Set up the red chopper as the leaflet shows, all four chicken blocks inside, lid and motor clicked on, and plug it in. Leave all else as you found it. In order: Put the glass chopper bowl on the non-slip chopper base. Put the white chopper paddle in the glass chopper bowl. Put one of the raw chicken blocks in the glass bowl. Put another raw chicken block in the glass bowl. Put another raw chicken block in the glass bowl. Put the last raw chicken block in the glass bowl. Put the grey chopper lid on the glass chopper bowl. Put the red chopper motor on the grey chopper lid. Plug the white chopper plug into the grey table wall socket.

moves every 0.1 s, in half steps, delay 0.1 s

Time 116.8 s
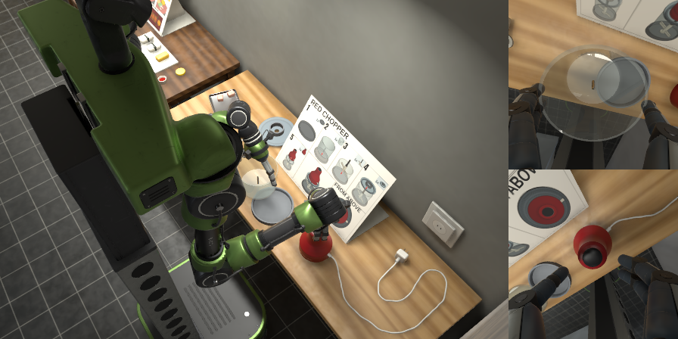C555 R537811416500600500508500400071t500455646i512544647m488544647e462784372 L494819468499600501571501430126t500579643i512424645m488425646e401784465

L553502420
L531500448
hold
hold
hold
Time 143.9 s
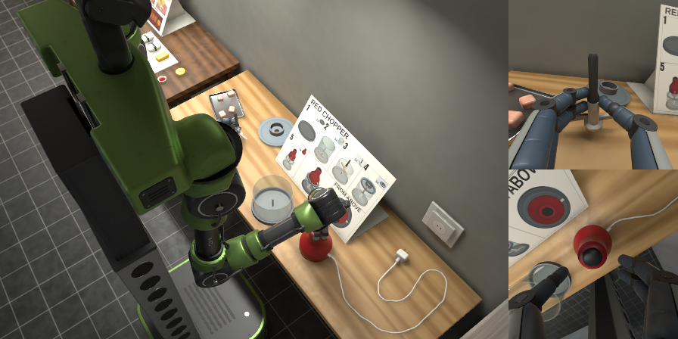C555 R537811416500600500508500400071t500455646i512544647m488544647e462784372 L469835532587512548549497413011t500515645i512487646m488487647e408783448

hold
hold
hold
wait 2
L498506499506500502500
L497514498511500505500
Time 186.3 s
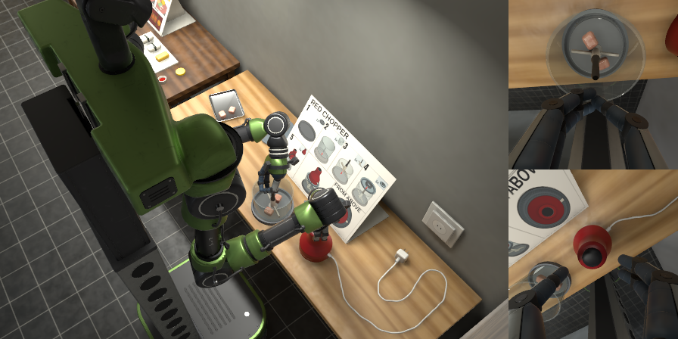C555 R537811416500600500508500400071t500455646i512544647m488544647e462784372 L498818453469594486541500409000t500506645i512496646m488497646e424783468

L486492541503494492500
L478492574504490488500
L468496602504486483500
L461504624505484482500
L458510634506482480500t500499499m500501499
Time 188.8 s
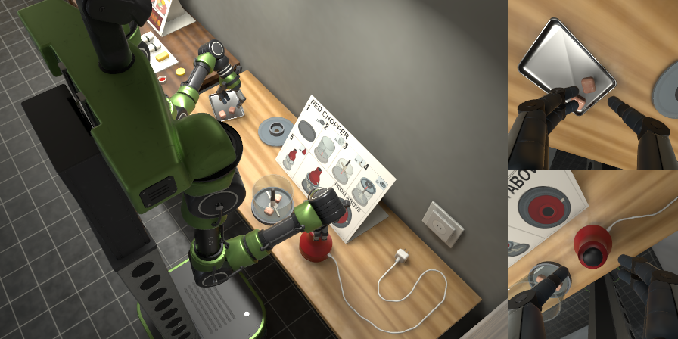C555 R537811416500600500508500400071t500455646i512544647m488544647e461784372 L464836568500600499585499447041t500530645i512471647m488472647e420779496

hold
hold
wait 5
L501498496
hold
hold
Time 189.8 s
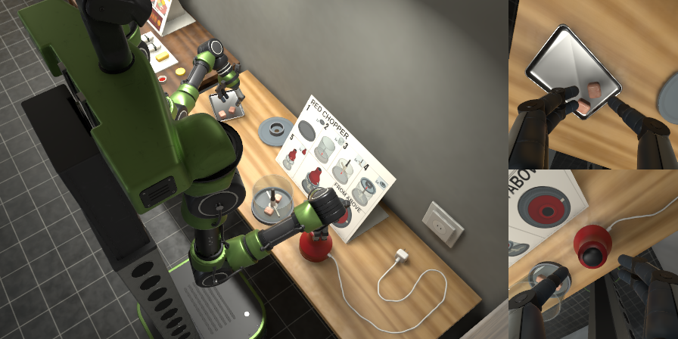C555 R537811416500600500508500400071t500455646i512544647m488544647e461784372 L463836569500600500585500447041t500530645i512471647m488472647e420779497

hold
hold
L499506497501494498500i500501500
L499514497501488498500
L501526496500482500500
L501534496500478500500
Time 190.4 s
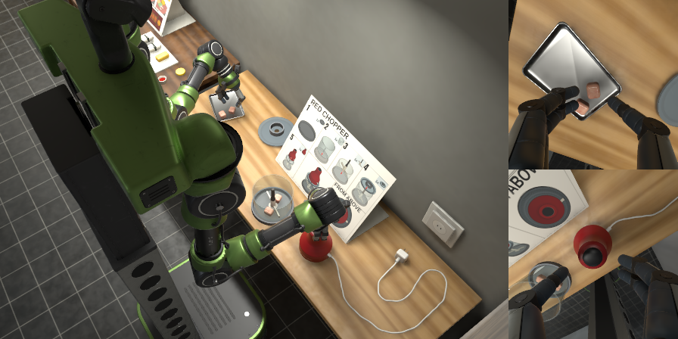C555 R537811416500600500508500400071t500455646i512544647m488544647e461784372 L464838569500600500587500451041t500530645i512472647m488472647e419779495

L501538496500482500500
L498540496500486500500t500496500i500504500m500504500
L498538496t500495500i500505500m500505500
L497534498t500495500i500505500m500505500
L498524499t500495500i500505500m500505500
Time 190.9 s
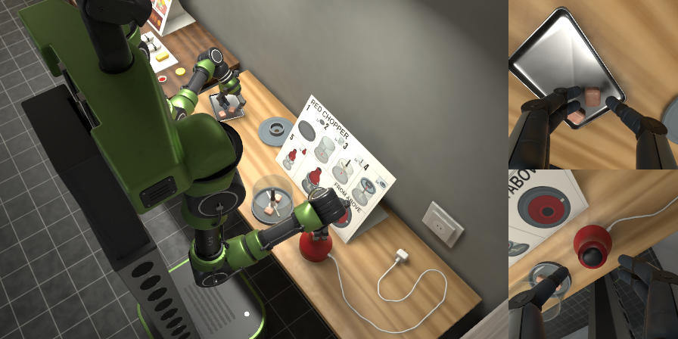C555 R537811416500600500508500400071t500455646i512544647m488544647e461784372 L464846568500600500591500459032t500525645i512476647m488476646e419780494

Lt500495500i500505500m500505500
Lt500495500i500505500m500505500
Lt500495500i500505500m500505500
Lt500501500i500501500m500505500
Lt500499500i500502500m500501500
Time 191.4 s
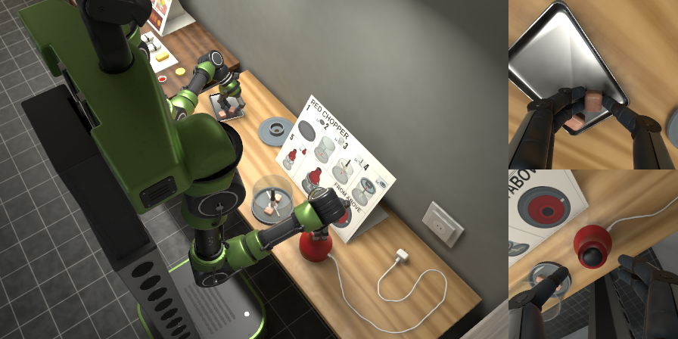C555 R537811416500600500508500400071t500455646i512544647m488544647e461784372 L464847568500600500591500460022t500521646i512481647m488482647e419780495

L499500497t500494498i500505498m500502499
Lt500489496i500507497m500505498
Lt500488495i500509497m500507497
Lt500489496m500508497
hold
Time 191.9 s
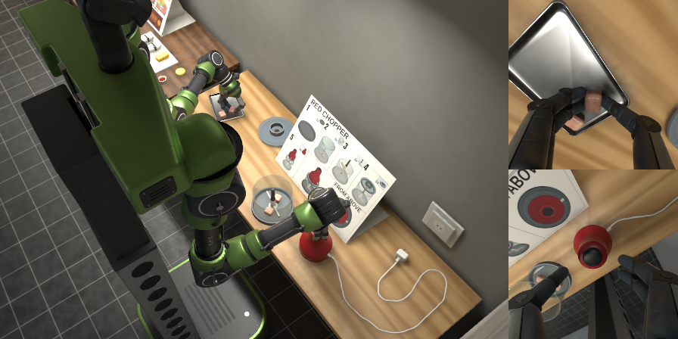C555 R537811416500600500508500400071t500455646i512544647m488544647e461784372 L464847568500600500591500460019t500518644i512481646m488482646e419780495

Lt500491497i500509497
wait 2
L498480499
L501462496500502500500
L504446483499506502500
L511442464495514504500
L522444433493520507500
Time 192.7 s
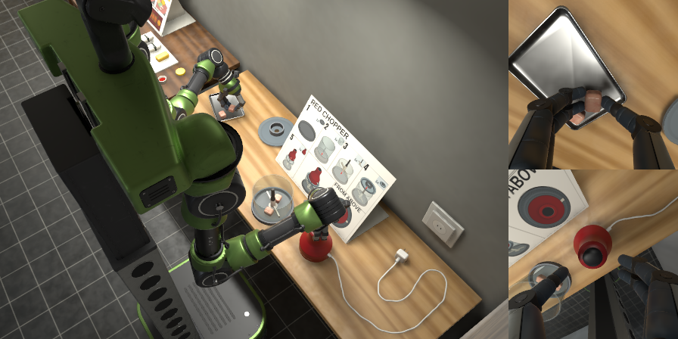C555 R537811416500600500508500400071t500455646i512544647m488544647e461784372 L464842567500600500591500458019t500518644i512482646m488482646e419780493

L533450404492522509500
L540458379492524509500
L542464366492522509500
L542466362493522507500
L542468362493520507500
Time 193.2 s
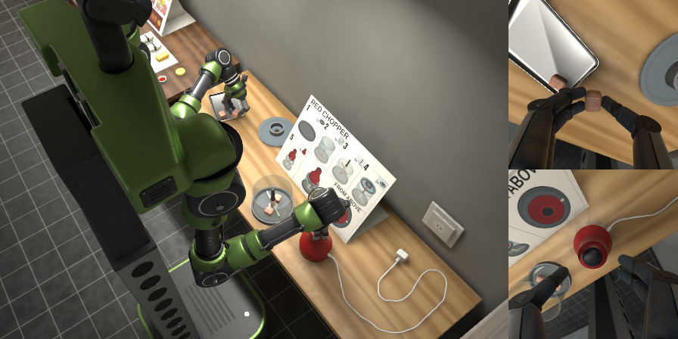C555 R537811416500600500508500400071t500455646i512544647m488544647e461784372 L471833548494600496584503445019t500518644i512482646m488482646e418783482

L541468360491520506500
L541468360491520506500
L541466360491520506500
L541466360491520506500
L539464359490520508500
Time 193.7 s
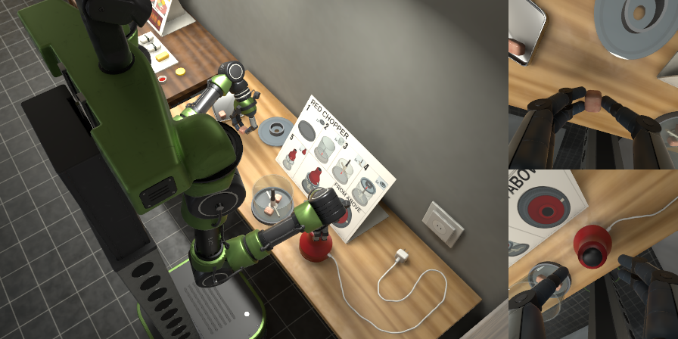C555 R537811416500600500508500400071t500455646i512544647m488544647e462784372 L479827521488599492575504434019t500518644i512482646m488482646e415784472

L539464359490522508500
L539464359490522508500
L538464361490522508500
L536464360490522508500
L538466358490524508500
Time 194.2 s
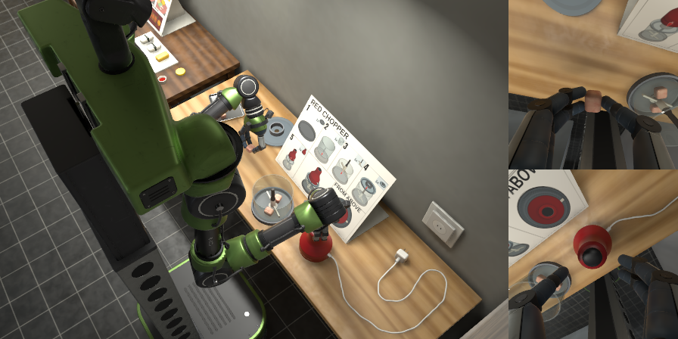C555 R537811416500600500508500400071t500455646i512544647m488544647e462784372 L487820494481598489565504424019t500518644i512482646m488482646e414784469

L538470358490526508500
L538476358489526509500
L538488358489528509500
L536498364489526509500
L531510385490522508500
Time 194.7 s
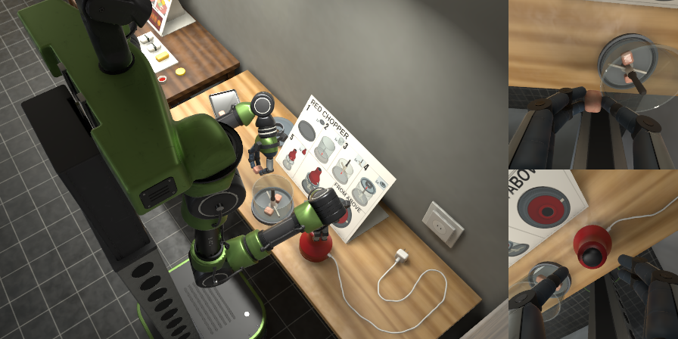C555 R537811416500600500508500400071t500455646i512544647m488544647e462784372 L494816467473596488550503413019t500518644i512482646m488482646e420784468

L523514411491518506500
L514512444
hold
hold
hold
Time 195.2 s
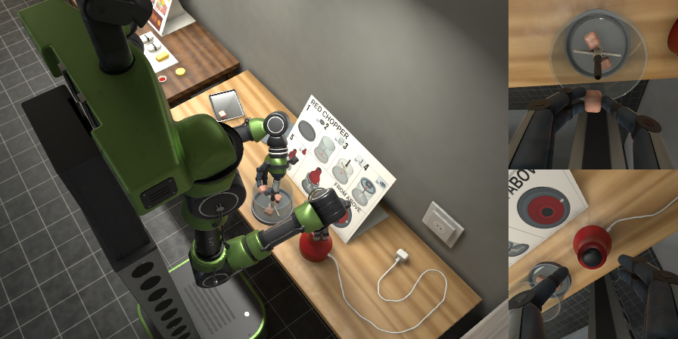C555 R537811416500600500508500400071t500455646i512544647m488544647e462784372 L498818453468594487541501409019t500518644i512482646m488482646e424783468

hold
hold
hold
L497500501
L496500502
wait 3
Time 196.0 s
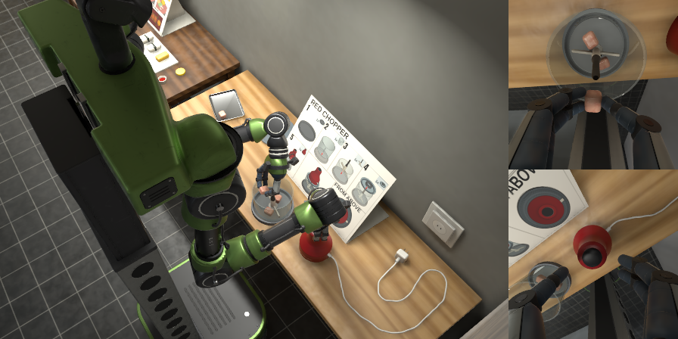C555 R537811416500600500508500400071t500455646i512544647m488544647e461784372 L498818453469594486541500409019t500518644i512482646m488482646e424783468

Lt500492498m500509497
hold
hold
L502516501
L503532502
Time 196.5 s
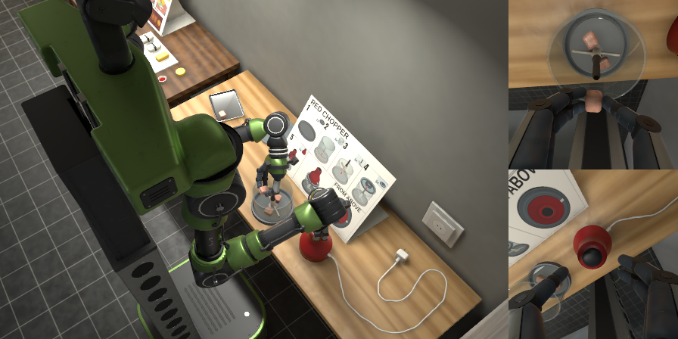C555 R537811416500600500508500400071t500455646i512544647m488544647e462784372 L498818453469594486541500409020t500519645i512482646m488483646e424783468

L503558502
L502576501
L498586499
L498584499
L497572501
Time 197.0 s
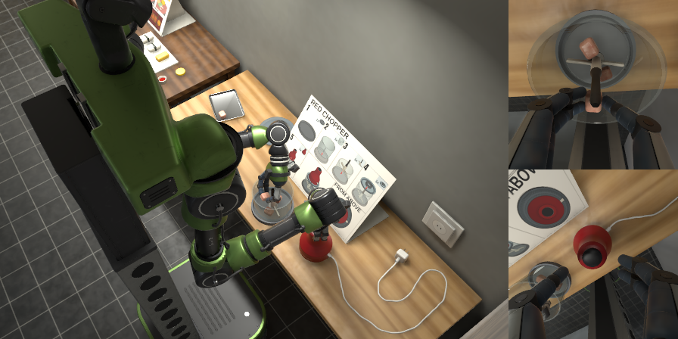C555 R537811416500600500508500400071t500455646i512544647m488544647e462784372 L498832453468594486541500409020t500519645i512482646m488483646e423783468

L497556501t500493498i500506498m500506498
L497534501t500498499i500502499m500502499
Lt500501500i500499500m500499500
Lt500502500i500498500m500498500
L498498499t500503500i500497500m500497500
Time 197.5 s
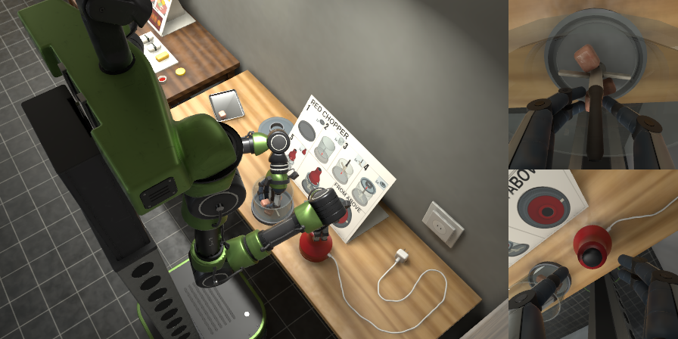C555 R537811416500600500508500400071t500455646i512544647m488544647e461784372 L498839453469594486541500409023t500521645i512480646m488481646e423784468

L498480499t500503500i500497500m500497500
L498458499t500502500m500497500
L498428499i500498500m500497500
L497406501
L497404501
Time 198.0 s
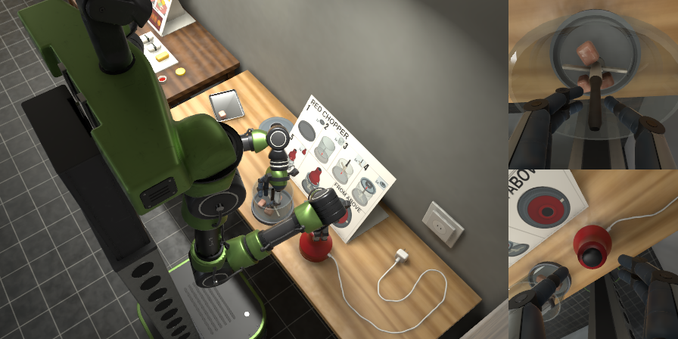C555 R537811416500600500508500400071t500455646i512544647m488544647e461784372 L498831453469594486541500409030t500524645i512477646m488477646e423784468

L496414502503496499500
L493432507506486499500t500501500
L487446518510476500500
L475462539513466499500
L465474558516458499500t500502500i500498500m500498500
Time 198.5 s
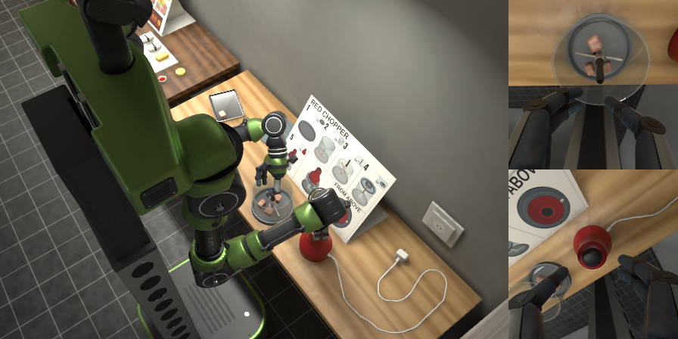C555 R537811416500600500508500400071t500455646i512544647m488544647e462784372 L497817455471595487550504414031t500525645i512477646m488477646e421784468

L454486577518454498500
L449496591518452498500i500498500
L445506603519452496500
L441514613519452496500
L440520619521452498500
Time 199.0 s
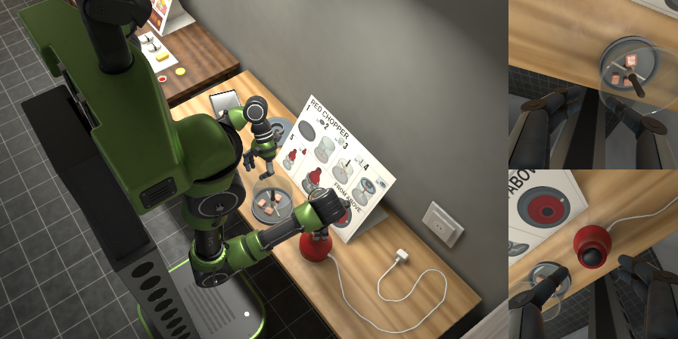C555 R537811416500600500508500400071t500455646i512544647m488544647e462784372 L488817473476597490575511434035t500527645i512475647m488475646e409785466

L440526622521452498500
L442530625521452498500
L444532627521452498500
L444534629521452498500
L444536629521452498500
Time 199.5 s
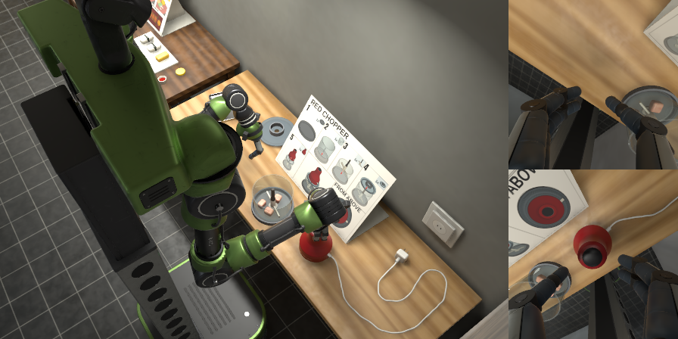C555 R537811416500600500508500400071t500455646i512544647m488544647e462784372 L477822497481598495592516464035t500527645i512475647m488475646e401784461

L447536629521452498500
L450536628521452498500
L453536628521452498500
L454536626523452499500
L457534626521452498500
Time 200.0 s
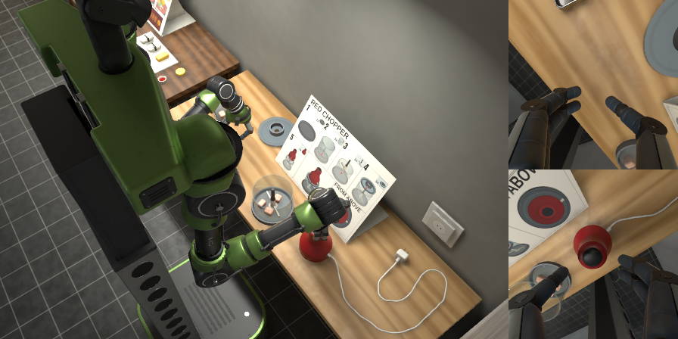C555 R537811416500600500508500400071t500455646i512544647m488544647e462784372 L468829522483599501599517497035t500527645i512475647m488475646e403784459

L457532626524452497500
L458528627522452496500
L458524624522452496500
L458518624521452498500
L460512618521454498500
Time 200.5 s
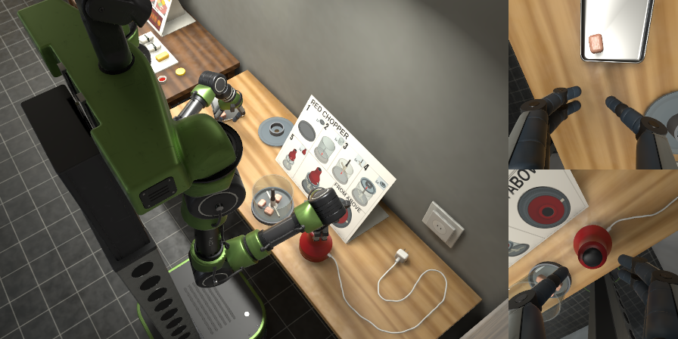C555 R537811416500600500508500400071t500455646i512544647m488544647e462784372 L460835546483598509594513531035t500527645i512475647m488475646e407784463

L464508601518462498500
L471504580514470497500
L482500551
L490498525506490499500
hold
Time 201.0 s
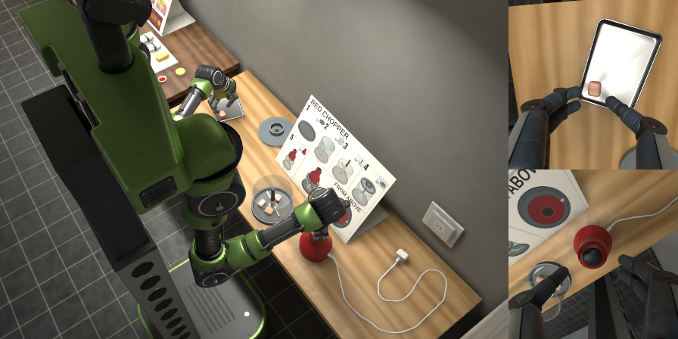C555 R537811416500600500508500400071t500455646i512544647m488544647e462784372 L455836561483598513586509550035t500527645i512475647m488475646e410784468

hold
hold
hold
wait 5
L498504499495500497500t500502500i500498500m500498500
L496512502486500493500
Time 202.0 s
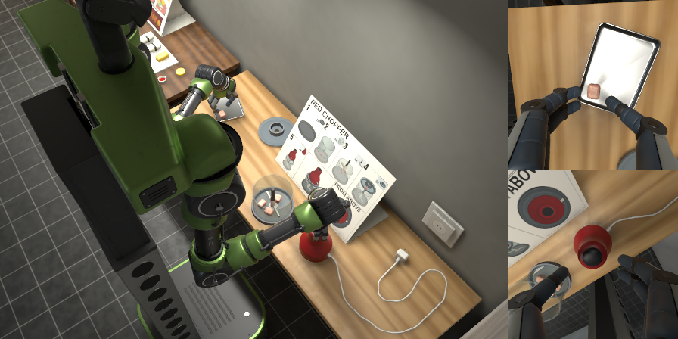C555 R537811416500600500508500400071t500455646i512544647m488544647e462784372 L455836562483598513586508550035t500527645i512474647m488475646e410784468

L492520504477500487500t500501500i500499500
L491528506473500483500
L492532504474500485500
L495534504481498489500t500496500i500504500m500504500
L497536501t500495500i500505500m500505500
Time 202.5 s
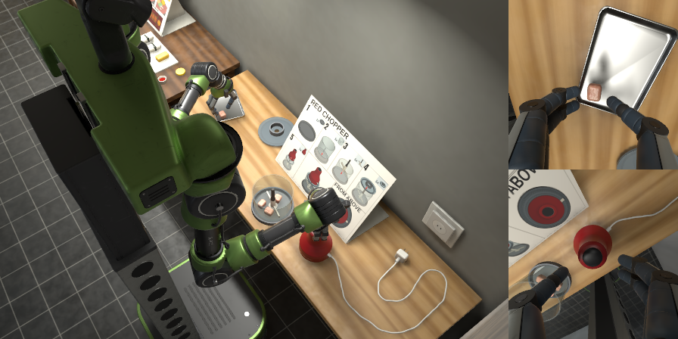C555 R537811416500600500508500400071t500455646i512544647m488544647e462784372 L454841562491600498587509549036t500527645i512474647m488474646e412784474

L498536499t500495500i500505500
L498528499498500499500t500495500i500505500m500505500
Lt500495500i500505500m500505500
Lt500495500i500505500m500505500
Lt500499500i500505500m500505500
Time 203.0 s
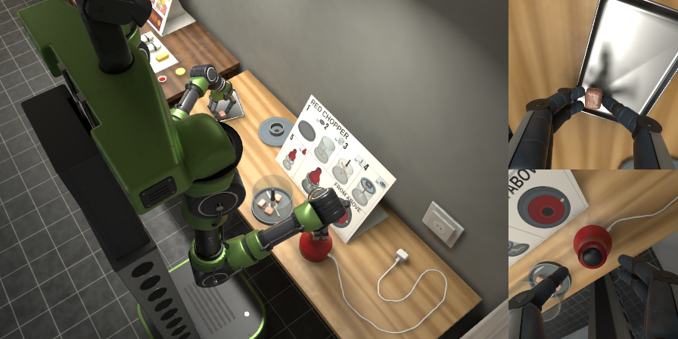C555 R537811416500600500508500400071t500455646i512544647m488544647e461784372 L454846562492600496587509549022t500520646i512481647m488481647e413784475

Lt500497499i500503499m500502499
Lt500493497i500505498m500505498
Lt500489496i500507497m500507497
hold
Lt500490497i500508498m500507498
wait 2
L499480497
L499464497500502500500
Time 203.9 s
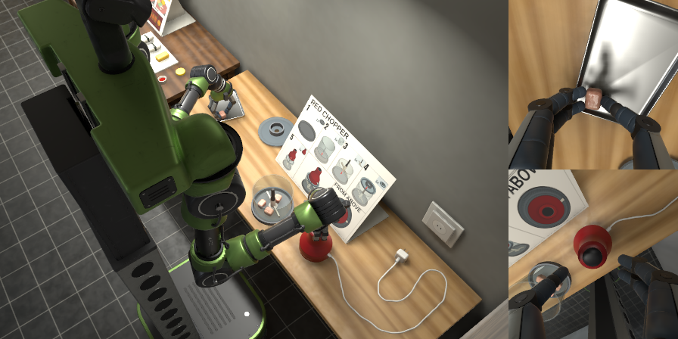C555 R537811416500600500508500400071t500455646i512544647m488544647e462784372 L454846562492600496587509549020t500518645i512482647m488482646e413784475

L502454494501508498500
L504454488502518497500
L511458471503530495500
L517460454505540493500
L528462432506548492500
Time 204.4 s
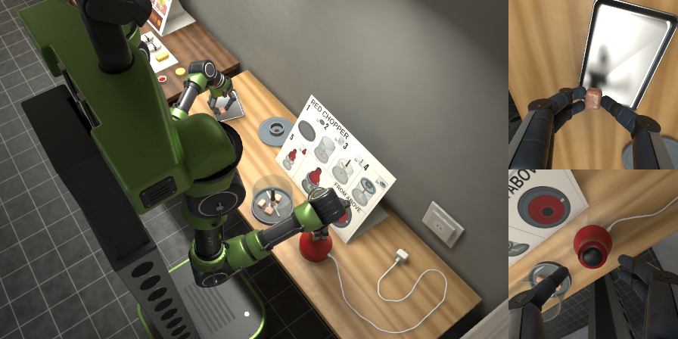C555 R537811416500600500508500400071t500455646i512544647m488544647e462784372 L455838559494600499592506538020t500518645i512482647m488482646e412784473

L534466416507552493500
L540468404507552493500
L545472397506552492500
L550472393506552492500
L551474392506554492500
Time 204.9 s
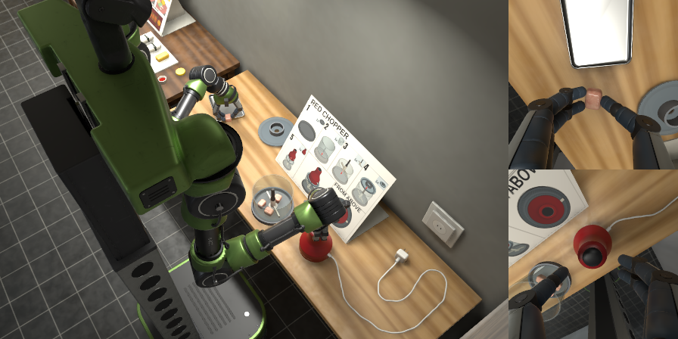C555 R537811416500600500508500400071t500455646i512544647m488544647e462784372 L463832542499600505600501504020t500518645i512482647m488482646e407784462

L554472391506554492500
L553472388506554492500
L555472389504552491500
L555472389504552491500
L556472391504552491500
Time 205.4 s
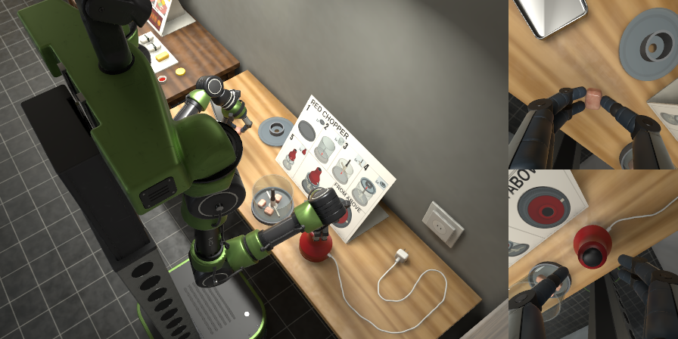C555 R537811416500600500508500400071t500455646i512544647m488544647e462784372 L474827521507599508595496469020t500518645i512482647m488482646e400783455

L555472392506552492500
L555470392506554492500
L556470395506554492500
L553470398504554491500
L554472401504552491500
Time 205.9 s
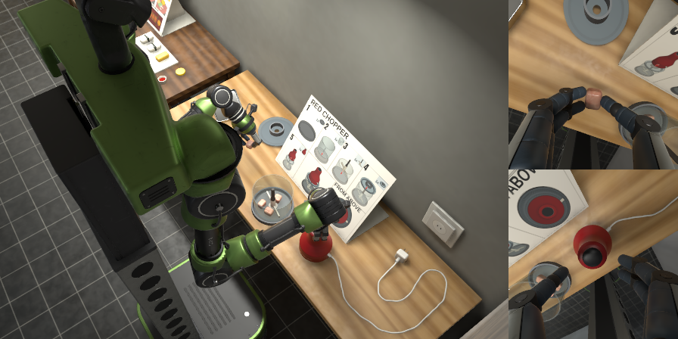C555 R537811416500600500508500400071t500455646i512544647m488544647e462784372 L486821500515599509578494437020t500518645i512482647m488482646e396783456

L553472403504552491500
L553474406506552492500
L551474409506552492500
L549476412506554492500
L546480415504554491500
